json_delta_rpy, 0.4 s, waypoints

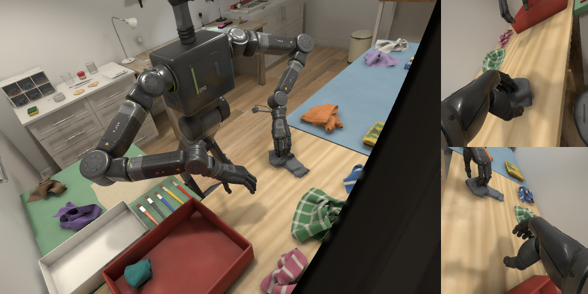R 374 -190 918, 4 4 -100, 58 82 5, 59, tips 15 10 124, 21 84 125, 4 84 125, -13 85 122, -27 87 110. L 304 121 835, 11 -12 -99, -66 73 -17, 42, tips 15 -18 124, 21 -75 125, 3 -75 125, -13 -76 122, -27 -78 109. Base. Camera 843 -561 1619, -63 44 -64, 68 72 -17

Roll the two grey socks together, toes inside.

{"right": {"position": {"x": 0.1, "y": 0.0, "z": 0.0}, "thumb": {"thumb_x": 0.1, "thumb_y": -0.3, "thumb_z": 0.0}, "index": {"index_x": 0.0, "index_y": 0.2, "index_z": 0.0}, "middle": {"middle_x": 0.0, "middle_y": 0.2, "middle_z": 0.0}, "ring": {"ring_x": 0.0, "ring_y": 0.2, "ring_z": 0.0}, "little": {"little_x": 0.1, "little_y": 0.0, "little_z": 0.0}}, "left": {"position": {"x": 2.7, "y": -2.6, "z": 39.5}, "rotation": {"roll": 4.1, "pitch": 3.8, "yaw": 0.0}, "thumb": {"thumb_x": 0.1, "thumb_y": 0.4, "thumb_z": 0.0}, "index": {"index_x": 0.0, "index_y": -0.3, "index_z": 0.0}, "middle": {"middle_x": 0.0, "middle_y": 0.5, "middle_z": 0.0}, "ring": {"ring_x": 0.0, "ring_y": -0.2, "ring_z": 0.0}, "little": {"little_x": 0.0, "little_y": -0.2, "little_z": 0.0}}, "base": {"forward": -0.1, "left": 0.0, "turn_left": 0.0}}
